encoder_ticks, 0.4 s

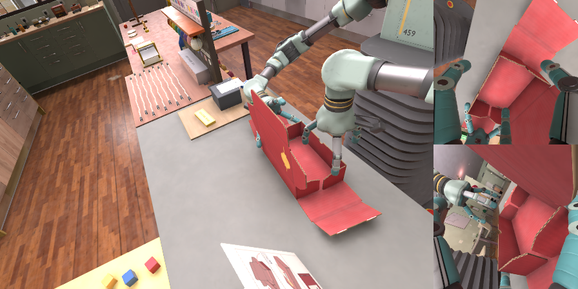R joints 41 41 -51 84 -57 63 -106, 523 -89 101, 10 99 -10, -1 -10 -99, 142, tips 0 -101 133, 90 51 134, -91 51 133. L joints 95 26 -96 99 -119 103 95, 497 92 130, 0 0 -100, 58 81 0, 131, tips 0 74 147, 64 -37 147, -64 -37 147. Torso joints 387. Base. Camera 864 428 650, -14 -72 -68, -89 39 -23
2515,2520,1468,3000,1398,2766,847,142,0,-101,133,90,51,134,-91,51,133,3132,2341,953,3176,699,3220,3131,131,0,74,147,64,-37,147,-64,-37,147,387,0,0,2048

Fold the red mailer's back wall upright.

2513,2524,1468,3005,1398,2764,849,142,0,-101,133,86,50,136,-86,50,136,3150,2410,943,3196,710,3223,3073,132,0,74,147,64,-37,146,-64,-37,147,387,0,0,2048
